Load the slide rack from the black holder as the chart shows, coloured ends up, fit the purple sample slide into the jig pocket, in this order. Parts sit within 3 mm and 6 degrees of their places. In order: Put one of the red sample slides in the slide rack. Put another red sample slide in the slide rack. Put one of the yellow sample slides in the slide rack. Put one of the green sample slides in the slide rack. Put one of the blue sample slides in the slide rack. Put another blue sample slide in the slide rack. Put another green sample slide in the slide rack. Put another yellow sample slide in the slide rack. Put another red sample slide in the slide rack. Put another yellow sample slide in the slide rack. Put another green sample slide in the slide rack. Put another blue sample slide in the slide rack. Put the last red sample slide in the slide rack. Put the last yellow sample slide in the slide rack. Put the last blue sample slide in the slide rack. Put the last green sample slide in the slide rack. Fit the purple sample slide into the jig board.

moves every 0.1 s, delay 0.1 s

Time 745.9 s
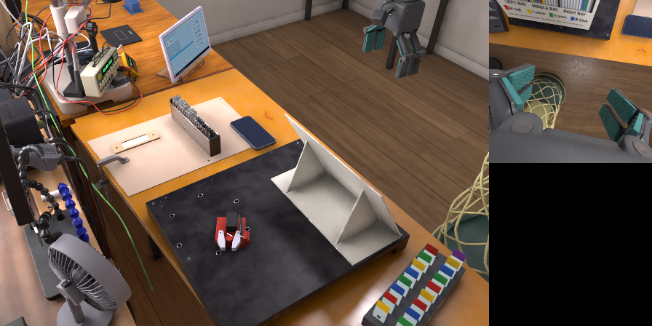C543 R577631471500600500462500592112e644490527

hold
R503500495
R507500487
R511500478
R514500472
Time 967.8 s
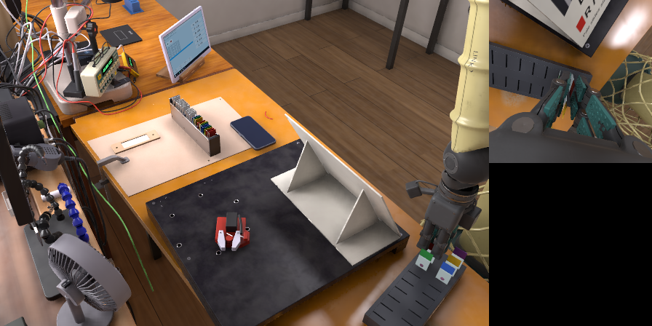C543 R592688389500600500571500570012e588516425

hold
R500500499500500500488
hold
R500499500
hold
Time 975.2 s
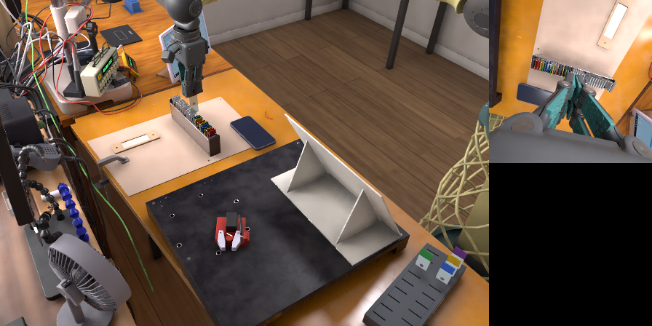C543 R462668504500600500443500582000e551578579

hold
hold
R500502501
hold
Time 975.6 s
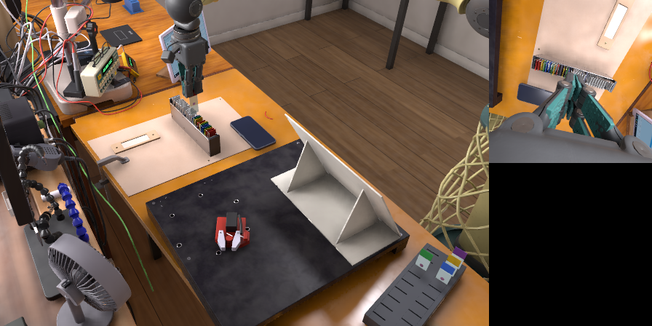C543 R462667503500600500443500582000e551578579

hold
hold
R499502502
R499504502
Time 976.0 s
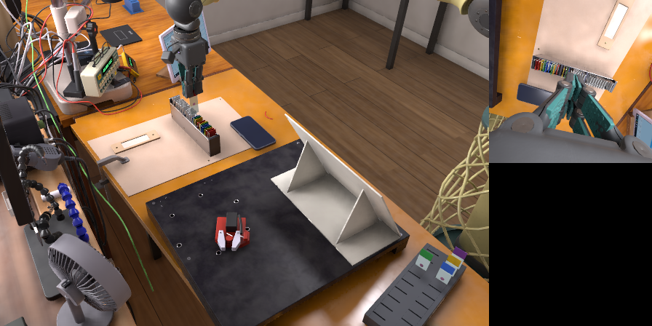C543 R462668503500600500443500582000e551579579

R500506501
R501505500e499504500
R501503499
hold
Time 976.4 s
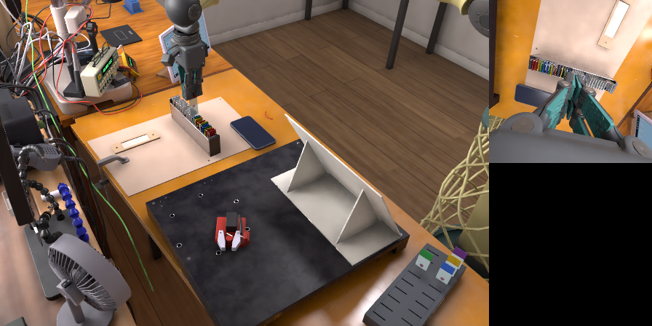C543 R462670504500600500443500582000e551580579

hold
hold
hold
hold
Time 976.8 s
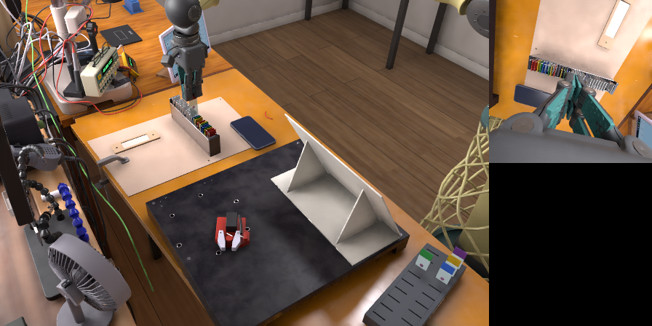C543 R462671504500600499443501582000e551580579

R502497498
R502497497
hold
R502499499
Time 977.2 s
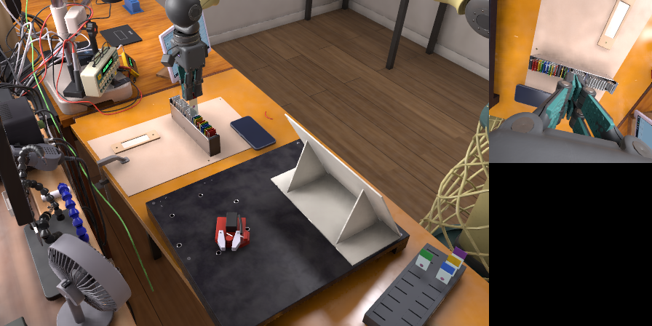C543 R462670504500600500443500582000e551579579

hold
hold
R501501499
R501503499
